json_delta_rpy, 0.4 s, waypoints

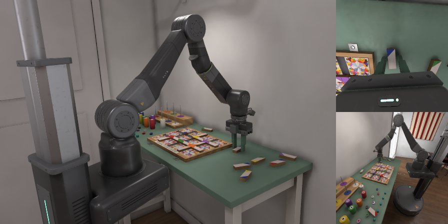R 575 -182 19, 0 0 -100, -15 -99 0, 34. Base. Camera -456 -707 478, 72 66 -24, 66 -75 -6

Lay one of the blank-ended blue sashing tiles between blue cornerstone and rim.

{"arm": {"position": {"x": 0.2, "y": 0.4, "z": 0.5}, "rotation": {"roll": 0.0, "pitch": 0.0, "yaw": -0.3}, "grip": 0.00}, "base": {"forward": 0.2, "left": 0.1, "turn_left": 0.0}}
